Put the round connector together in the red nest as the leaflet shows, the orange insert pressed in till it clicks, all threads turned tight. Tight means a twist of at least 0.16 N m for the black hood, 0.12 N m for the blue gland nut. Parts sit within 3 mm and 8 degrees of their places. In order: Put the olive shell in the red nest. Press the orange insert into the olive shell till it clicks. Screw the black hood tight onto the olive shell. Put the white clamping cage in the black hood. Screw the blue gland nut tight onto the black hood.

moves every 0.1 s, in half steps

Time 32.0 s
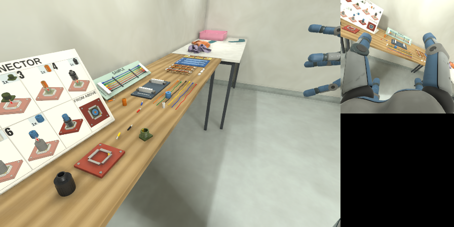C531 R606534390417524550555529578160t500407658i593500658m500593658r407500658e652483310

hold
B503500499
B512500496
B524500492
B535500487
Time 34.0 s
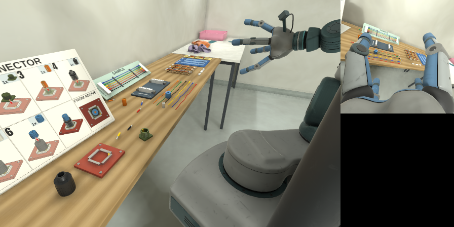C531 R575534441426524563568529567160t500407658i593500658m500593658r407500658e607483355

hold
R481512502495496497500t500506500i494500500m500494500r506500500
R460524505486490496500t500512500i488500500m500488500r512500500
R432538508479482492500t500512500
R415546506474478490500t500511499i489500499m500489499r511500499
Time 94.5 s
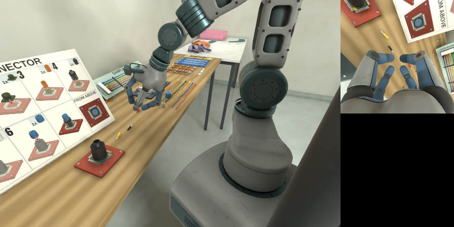C531 R474576402455588513508489599028t500476657i523500657m500523657r476500657e561480375

R548504594526460473500m500501501
R546506595518458462500i501500500
R546510595510458456500
R544516594500458453500
R541520590492460456500
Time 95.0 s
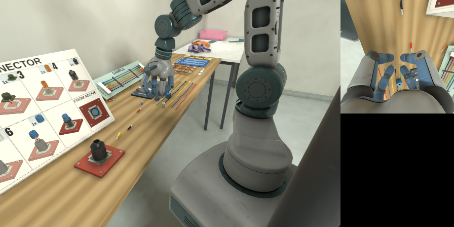C531 R488579427484598509465485593029t500476657i524500657m500524658r475500658e553481382

R537528580489466464500e437530568
R530534563488474474500
R519534540492484485500
R508528520495492491500
R504516506
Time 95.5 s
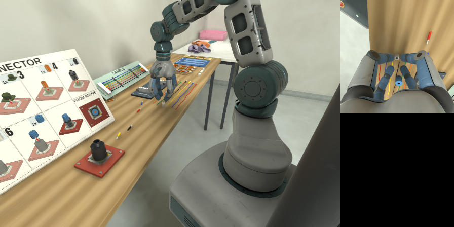C531 R494587439500600499448501586029t500476657i524500657m500524658r475500658e541488395

hold
hold
hold
hold
R498518499
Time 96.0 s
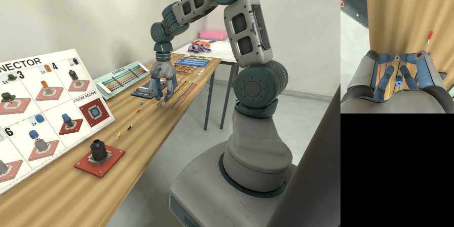C531 R494587439500600500448500586029t500476657i524500657m500524658r475500658e541488396

R499536497t500505500i495500500m500494500r506500500
R499540497
R500532500t500505500i495500500
R500518500t500505500i495500500m500494500r506500500
Rt500505500i495500500m500494500r506500500
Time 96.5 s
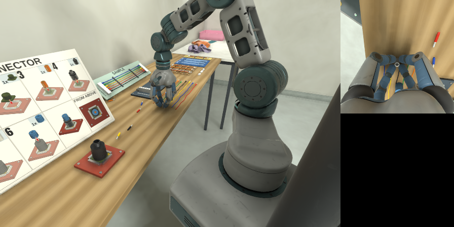C531 R494595438500600500448500586016t500482657i518500657m500517658r482500658e538490398

Rt500505500i495500500m500494500r506500500
Rt500505500i495500500m500494500r506500500
Rt500501500i495500500m500499500r506500500
Rt500502499i498500499m500496498r503500498
Rt500505497i494500496m500491495r508500495
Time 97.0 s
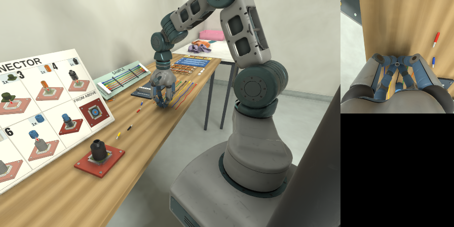C531 R494595438500600500448500586010t500485658i515500658m500514658r486500659e538490398

R500492500r507500495
R500472500m500492496
R496450489504496506500t500504498
R487432472511490514500
R477430449517482524500
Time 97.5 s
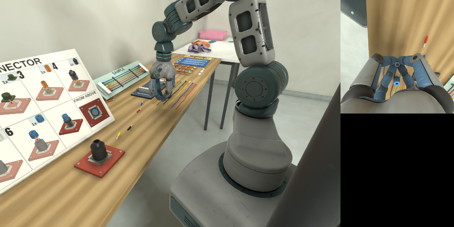C531 R492584435493600505445492583008t500486657i514500657m500514658r486500658e544486392

R467440429521472530500
R462456418524464533500
R459468410524462533500
R456478406521460530500
R455484408517458524500
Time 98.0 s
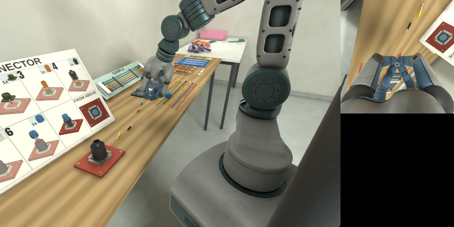C531 R482574415464592518430461559008t500486657i514500657m500513658r486500658e562480375

R452488409513456515500
R452490406507456508500
R450492405503456499500
R451494408501456489500
R448496409501456483500
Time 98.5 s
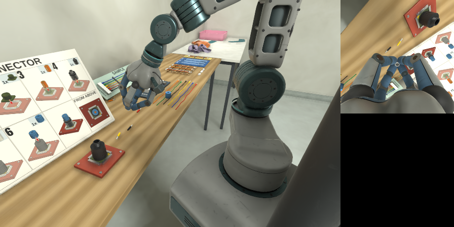C531 R467571387456590505413456521008t500486657i514500657m500513658r486500658e561480375

R449498407501456479500
R449500407502458477500
R449500407503458475500
R451504412506460478500
R457508422506466483500
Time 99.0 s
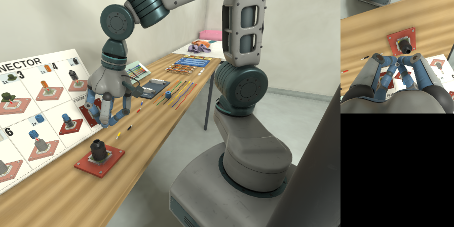C531 R454572363476597496404475484008t500486657i514500657m500513658r486500658e539481375

R468512441504476491500
R478514458502486496500e462512486
R489512477501492498500
R497506492
hold
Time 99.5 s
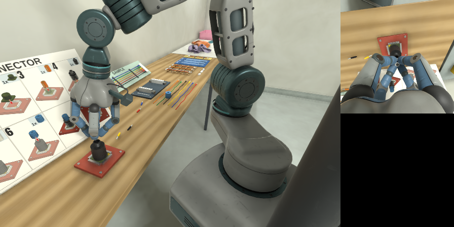C531 R450575355480598495406480474008t500486657i514500657m500513658r486500658e529483372

hold
hold
hold
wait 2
R500506500
R502514501502500501500
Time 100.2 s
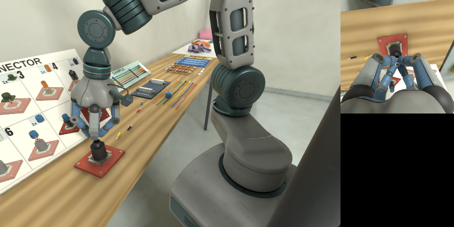C531 R451576355480598495406479474008t500486657i514500657m500513658r486500658e529483372

R502514501
R502508501
R502504501
R502504501
R501502498501500494500
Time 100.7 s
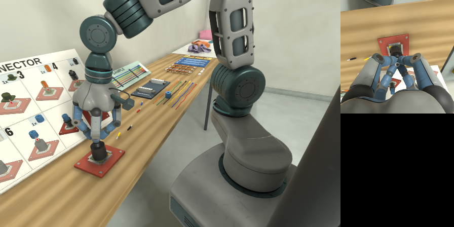C531 R451578355480598496406480474008t500486657i514500657m500513658r487500657e528483371

R498502499502500487500
R494502499504500482500
R492502498506500478500
R492504498506500478500
R492504498504500482500
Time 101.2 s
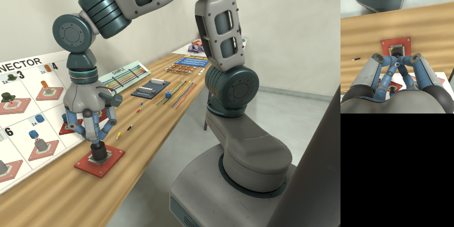C531 R450578355497600500404497473008t500486657i514500657m500513658r487500657e518485369

R496502498
hold
R502500501500500500500
R500500500
hold
R500502500
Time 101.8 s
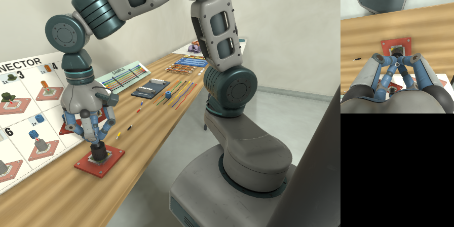C531 R450579355500600500404500473008t500486657i514500657m500513658r487500657e515486369

R500504500
R500506500
hold
R500504500t500502499i497500499m500496498r503500499
R500502500t500499500i499500500m500500501r499500500
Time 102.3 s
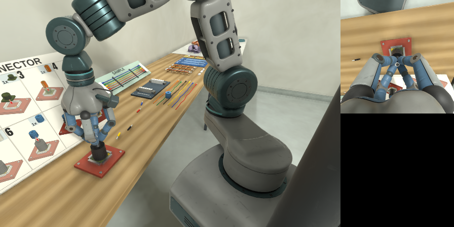C531 R450580355500600500404500473009t500486657i514500657m500514658r486500658e515486369

Rt500498500i502500500m500502500r498500500
Rt500496500i504500500m500504500r496500500
Rt500492500i509500500m500510499r492500500
Rm500509499r493500500
Rt500496500i504500500m500506499
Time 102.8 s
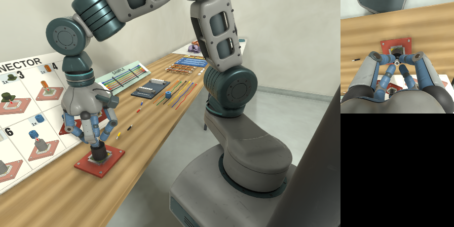C531 R450580355500600500404500473024t500478658i521500657m500521658r479500658e515486369

Ri501500500m500502500
hold
Rm500499500
R503490504t500491500i509500500m500508500r491500500
R505474509
R513468533499492506500
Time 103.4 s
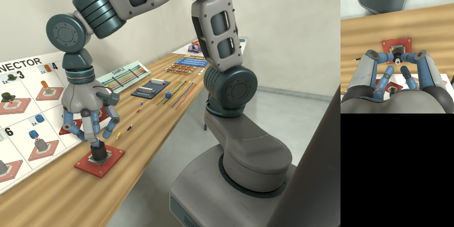C531 R450577356499600500404499473038t500471658i528500657m500528658r472500658e516486369

R529474565499482517500
R545484592502474529500
R551490602507468537500
R552496604514466540500
R552498604521466539500
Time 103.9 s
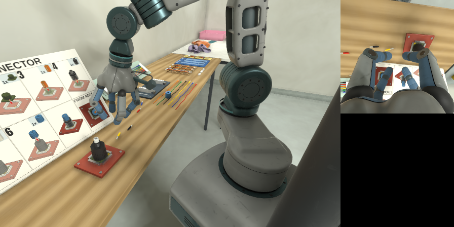C531 R460573378473596501416477451044t500468658i532500657m500531658r469500658e543481376

R551500606527468531500
R548502605532470522500
R546502604534470512500
R548502605537472502500
R548502605535472492500
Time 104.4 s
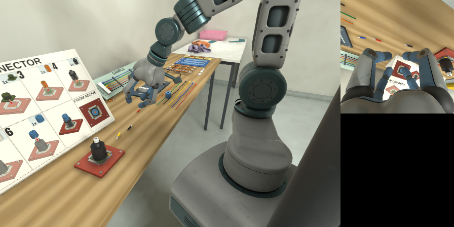C531 R473573407454587517438482423044t500468658i532500657m500531658r469500658e561480375

R545504606533472487500
R545504606527472480500
R545506606520472472500
R542508606511472463500
R542508608502470459500
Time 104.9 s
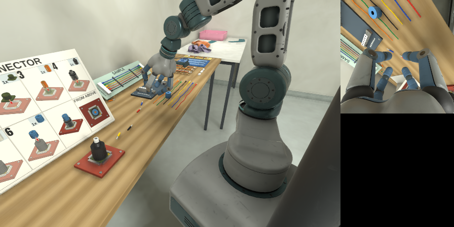C531 R484575432465590524458508410044t500468658i532500657m500531658r469500658e557481381

R542512606491468458500e443528579
R542518606482468458500
R540526598479470466500
R529532584481474475500
R524534562486482482500
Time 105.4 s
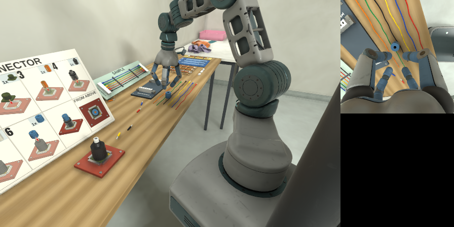C531 R496581461495600504491503400044t500468658i532500657m500531658r469500658e541492404

R515534538494492490500
R505524518497496496500
R501510507
hold
hold
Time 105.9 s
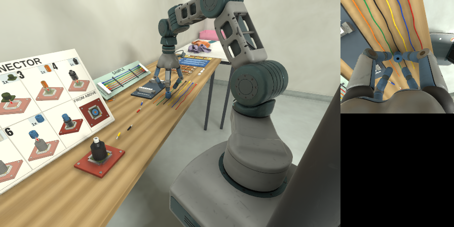C531 R499586466500600500496500400044t500468658i532500657m500531658r469500658e538496411

hold
hold
R501520498
R501540498t500505500i495500500m500494500r506500500
R500546500
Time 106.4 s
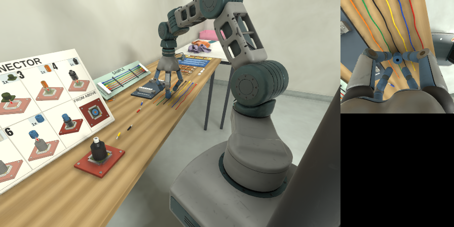C531 R499590466500600500496500400043t500469658i531500657m500531658r469500658e537497411

R500538500t500505500i495500500r506500500
R500522500t500505500i495500500m500494500r506500500
Rt500505500i495500500m500494500r506500500
Rt500505500i495500500m500494500r506500500
Rt500505500i495500500m500494500r506500500
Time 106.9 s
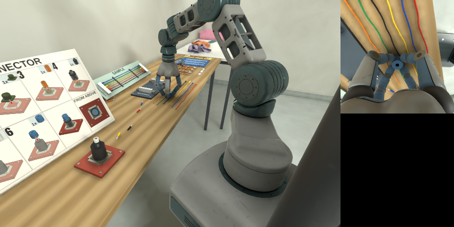C531 R499595466500600500496500400027t500477658i524500658m500523658r478500658e536499413

Rt500501499i498500499m500497499r503500499
Rt500505498i493500497m500492496r508500496
Rt500508495i487500493m500486492r513500492
R500488500t500511495i484500492m500484491r516500491
R501468498t500510495r515500492
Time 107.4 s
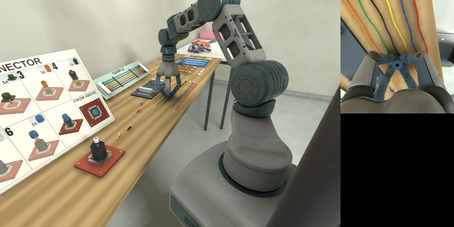C531 R499594466500600500496500400023t500478657i522500657m500521657r480500657e536499412

R494444484507496503500m500485493
R483426461515490511500
R474426433524482520500
R468440409530474525500
R463456396533466529500
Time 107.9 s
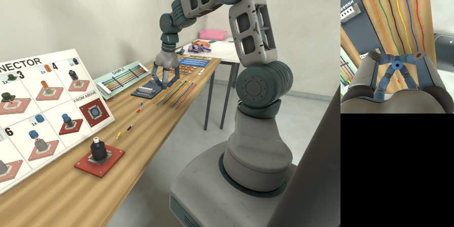C531 R493578454486598516507517402023t500479657i522500657m500521657r480500657e547486394

R458468392531464528500
R457478391526462525500
R455484390519460520500
R457488391512460512500
R455490390506462505500
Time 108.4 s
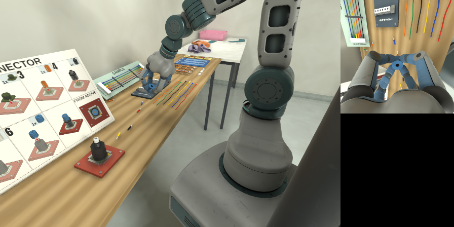C531 R481571425459587527533542415023t500479657i522500657m500521657r480500657e563480376

R454492392502460501500
R452494391499460497500
R452496391497460492500
R451496393495460487500
R449496392494460480500
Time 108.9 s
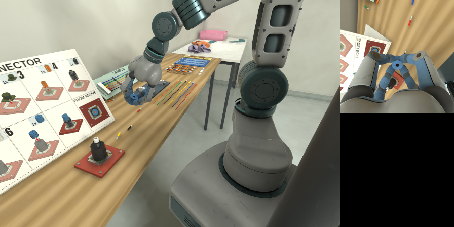C531 R468570396456589511563539433023t500479657i522500657m500521657r480500657e560480375

R449498392495460473500
R448500391497460470500
R449500392499462469500
R453504398503464470500e399518483
R458508407504468478500
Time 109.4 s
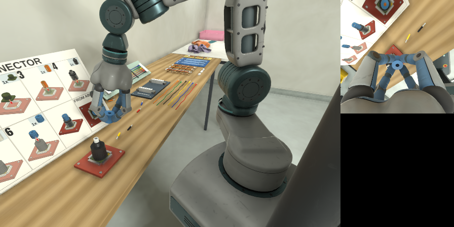C531 R455570367480598498590518460023t500479657i522500657m500521657r480500657e537482374

R468512427503478484500
R476514449502486492500
R487514472
R496506489500498500500
hold
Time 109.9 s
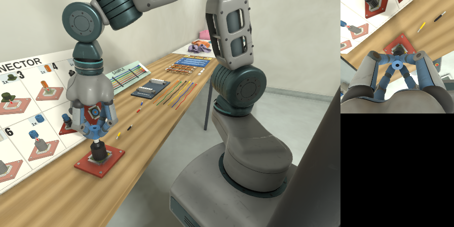C531 R451573355488599498595511472023t500479657i522500657m500521657r480500657e525484370

hold
hold
hold
hold
hold
R502514501
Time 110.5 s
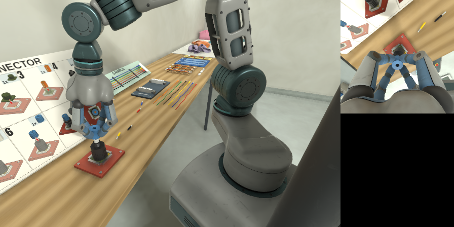C531 R451573355488599498595511472023t500479657i522500657m500521657r480500657e525484370

R504526502
R504524502
R500512500
R498506499
hold
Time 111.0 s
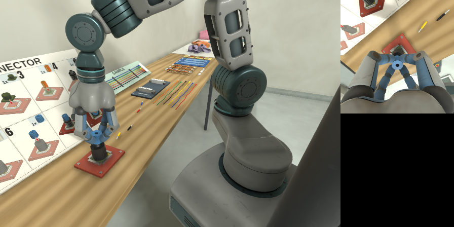C531 R451578355488599498595511472023t500479657i522500657m500521657r480500657e524485370

R496502498499500497500
R495502497501500494500
R494502499502500490500
R496502500504500486500
R497502501504500486500
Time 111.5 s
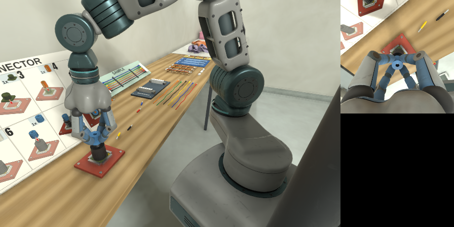C531 R450578355495600499596505472023t500479657i522500657m500521657r480500657e519486369

R498504499502500490500
hold
hold
hold
R500504500t500509496m501484492r514500493
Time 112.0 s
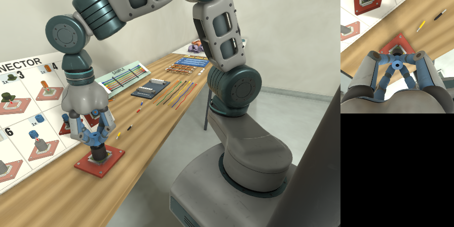C531 R450579354499600500596501472023t500479657i522500657m500521657r480500657e516487369

R500508500
R500508500
R500506500500504500500
R500502500500532500500
R500502500500562500500
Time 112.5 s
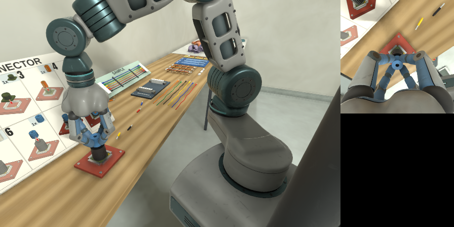C531 R450580354499600500591501458023t500479657i522500657m500520657r480500657e515487369

R498502499500588500500
R498502499500604500500
R497504501498610499500
R497502501500610500500
R497502501500610500500
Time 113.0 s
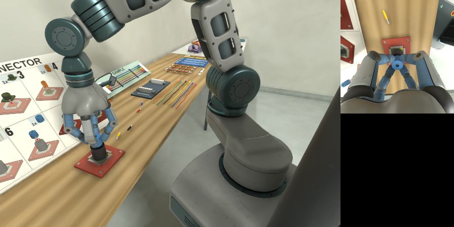C531 R449580354500600500529500404023t500479657i522500657m500520657r480500657e515487369

R497504501500612500500
R499504502500612500500e499504502
R497502501500610500500
R499502502500610500500
R499504502500610500500m501485493r514500494
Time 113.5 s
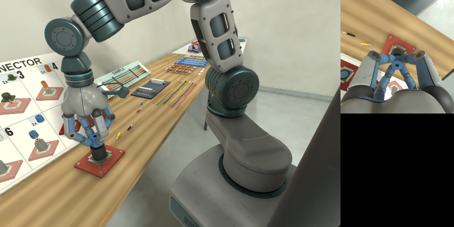C531 R449580355500600500434500425023t500479657i522500657m500520657r480500657e514487369

R499504502500610500500
R498502504500610500500
R498502504500612500500
R501504503500612500500i485500492m501485492
R501504503499610502500m501485492
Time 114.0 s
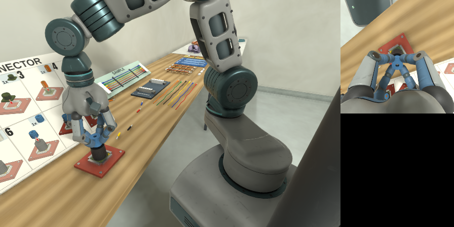C531 R449580355500600500403500526023t500479657i522500657m500520657r480500657e514487369

R501504503500610500500m501485492
R501504503500610500500m501485493
R501504503500610500500
R501502503500610500500
R502502501500612500500
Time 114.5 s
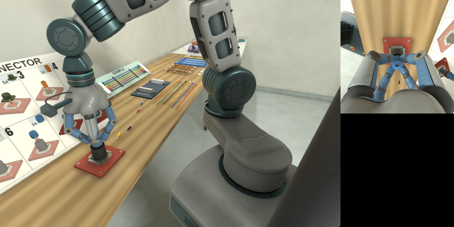C531 R450580355500600500470500595023t500479657i522500656m500520657r480500657e514486369

R502504501500612500500
R500504500502610501500i485500493m501485493
R500502500502610501500m501485493
R500502500500610500500m501485493r514500493
R500502500500602500500m501485493
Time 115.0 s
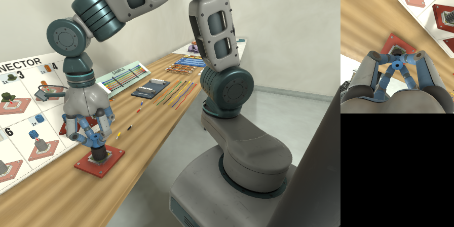C531 R450580355500600500557500582023t500479657i522500656m500520657r480500657e514485368

R500502500500588500500m501485493
R500502500500554500500m501485492
Rm501485492e512520503
Rm501485493
Rm501485493
Rm501485493
R499502502t500504498i492500497m501492497r507500497
R497502501t500499500i501500500m500500499r501500500
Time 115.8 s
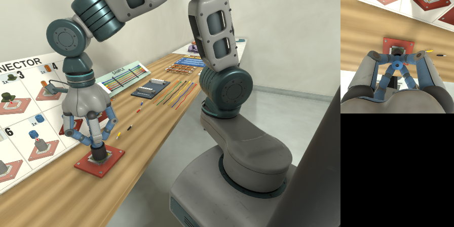C531 R450580355500600500586500552024t500478657i522500657m500521657r480500657e514485368

R497502501500482500500t500498500i502500500m500502500r498500500
R497502501500454500500t500496500i504500500m500504500r496500500
R498500499500428500500t500496500i504500500m500504500r496500500
R500498500500410500500t500497500i503500500
R500498500500400500500i501500500
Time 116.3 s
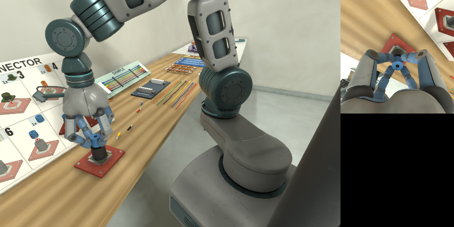C531 R450580355500600500545500589033t500474657i527500657m500526657r475500658e514485368

R502500501500396500500m500502500r497500500
R502500501500396500500t500499500
R500500500500396500500i501500500m500502500
R500500500500396500500
R500500500500396500500i501500501r499500500
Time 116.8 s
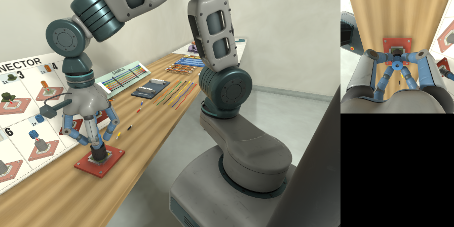C531 R450580355500600500453500588036t500473657i527500657m500528657r473500658e514485368

R502498501500396500500
R500500500500396500500
R500500500500396500500
R499500502500398500500
R501500503500398500500
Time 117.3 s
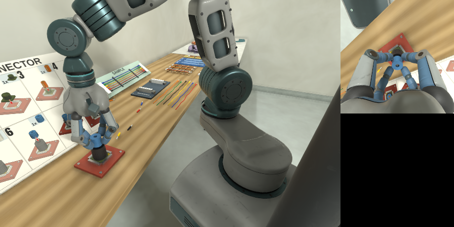C531 R450580355499600500401499513036t500473657i528500658m500528657r472500658e514485368

R500500500501396498500
R500500500501396498500
R499500502500396500500
R499500502500396500500e501510503
R500500500500396500500
